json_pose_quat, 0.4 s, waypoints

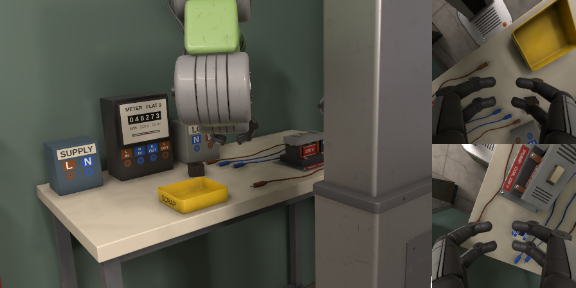R 370 -445 962, 1 0 -100, 88 47 1, 29, tips 18 -25 131, 18 20 131, -18 20 131, -18 -20 131. L 372 -34 964, 1 0 -100, 56 83 1, 29, tips 18 25 131, 18 -20 131, -18 -20 131, -18 20 131. Base. Camera -495 592 1218, 81 -54 -23, -57 -82 -6
{"right": {"position": [0.370, -0.445, 0.962], "rotation": [0.002, 0.517, 0.856, 0.002], "gripper": 0.029, "thumb": [0.018, -0.025, 0.131], "index": [0.018, 0.020, 0.131], "middle": [-0.018, 0.020, 0.131], "ring": [-0.018, -0.020, 0.131]}, "left": {"position": [0.372, -0.034, 0.964], "rotation": [0.003, 0.294, 0.956, 0.003], "gripper": 0.029, "thumb": [0.018, 0.025, 0.131], "index": [0.018, -0.020, 0.131], "middle": [-0.018, -0.020, 0.131], "ring": [-0.018, 0.020, 0.131]}, "base": [0.000, 0.000, 0.000]}

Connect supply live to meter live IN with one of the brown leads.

{"right": {"position": [0.339, -0.473, 0.946], "rotation": [0.003, 0.626, 0.780, -0.003], "gripper": 0.024, "thumb": [0.018, -0.021, 0.130], "middle": [-0.018, 0.019, 0.131]}, "left": {"position": [0.347, -0.062, 0.949], "rotation": [0.002, -0.051, 0.999, 0.001], "gripper": 0.022, "thumb": [0.018, 0.020, 0.130], "index": [0.018, -0.017, 0.130], "middle": [-0.018, -0.017, 0.130], "ring": [-0.018, 0.017, 0.130]}}
